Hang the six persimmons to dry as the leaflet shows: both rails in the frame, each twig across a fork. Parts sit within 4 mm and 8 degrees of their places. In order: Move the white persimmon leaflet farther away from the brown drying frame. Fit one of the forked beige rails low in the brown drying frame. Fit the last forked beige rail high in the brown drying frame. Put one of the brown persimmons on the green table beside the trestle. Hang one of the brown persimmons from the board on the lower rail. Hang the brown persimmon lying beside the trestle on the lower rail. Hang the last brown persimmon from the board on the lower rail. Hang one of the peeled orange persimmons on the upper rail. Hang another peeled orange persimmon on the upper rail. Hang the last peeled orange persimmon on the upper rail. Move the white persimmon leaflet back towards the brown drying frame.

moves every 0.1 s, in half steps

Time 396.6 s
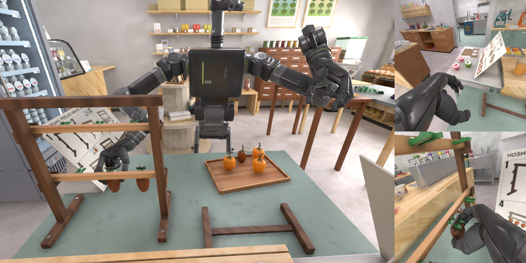C525 R434591361516568428403498477032t515522625i524568625m506569625r490543556l478542551e410557467 L591536381462586467434500575051t515486625i524420625m506420626r490460566l479461559e638547454

hold
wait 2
R499498502t500508498i499496499m500497499
R499498502497500501500t499500500i500499500m500499500
Rt500499500i500501500m500501500
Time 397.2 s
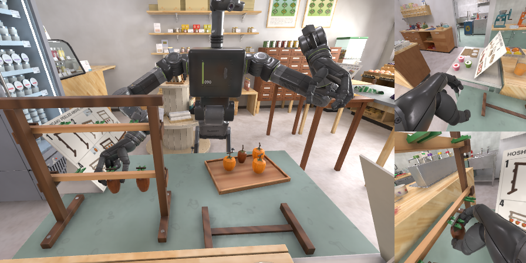C525 R434591360516567428403498477034t515521625i524569625m506570626r490543556l478542551e410557468 L591536381462586467434500575051t515486625i524420625m506420626r490460566l479461559e638547454

Rt500499500i500502500m500502500
Rt501499500i500502500m500502500
Rt501498500i500503500m500503500
Rt501492500i500509500m500508500r500498504l500500502
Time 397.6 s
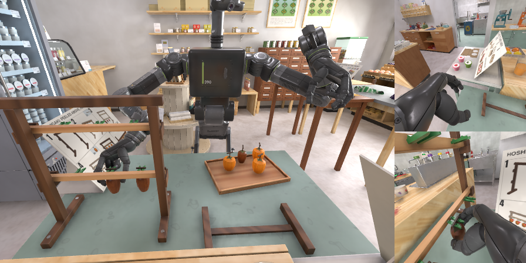C525 R434591360516567427403498477040t515518625i524573626m506573626r490543556l478542551e410557468 L591536381462586467434500575051t515486625i524420625m506420626r490460566l479461559e638547454

R499494506503500499500t500493500r500499503l500499503
R496478523t500497500r500498507l501498506
R493462540r500500504e471476522
R498456555497498501500t500501500i499500500r500500504l500500503
